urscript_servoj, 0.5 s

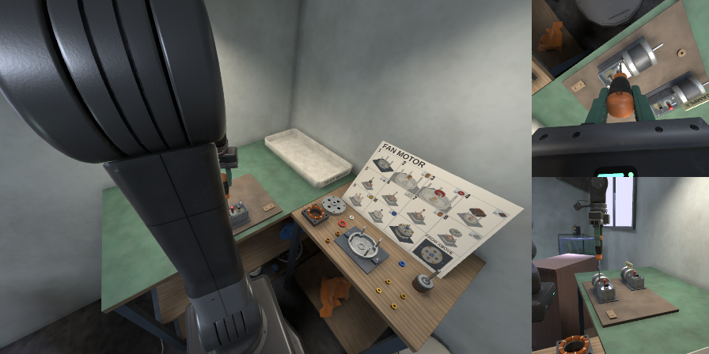R joints -1 8 102 0 70 -163, 396 -61 1098, 0 0 -100, 28 96 0, 31. Torso joints 479. Camera -90 -29 1528, 71 -26 -66, -35 -94 0
servoj([-0.0127, 0.1479, 1.7720, -0.0015, 1.2223, -2.8456])
rq_move(183)
set_torso([0.479])

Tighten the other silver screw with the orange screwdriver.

servoj([-0.0126, 0.1510, 1.7763, -0.0011, 1.2158, -2.6954])
rq_move(255)
